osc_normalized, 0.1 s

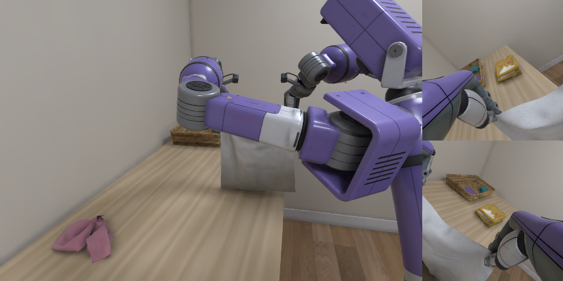R 470 27 1098, 14 6 -99, 92 -38 11, 0, tips 15 37 126, 20 49 125, 4 49 126, -13 47 121. L 609 204 1098, 6 -10 -99, -81 57 -11, 0, tips 11 -46 123, 22 -47 124, 4 -52 128, -13 -47 122. Base. Camera -318 634 1333, 88 -36 -30, -38 -92 -3

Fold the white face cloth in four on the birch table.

[0.000, 0.000, 0.000, 0.000, 0.000, 0.000, 1.00, 0.000, 0.000, 0.000, 0.000, 0.000, 0.000, 0.000, 0.000, 0.000, 0.000, 0.000, 0.000, 0.000, 0.000, 0.000, 0.000, 0.000, 0.000, 1.00, 0.000, 0.000, 0.000, 0.000, 0.000, 0.000, 0.000, 0.000, 0.000, 0.000, 0.000, 0.000, 0.000, 0.000, 0.000]
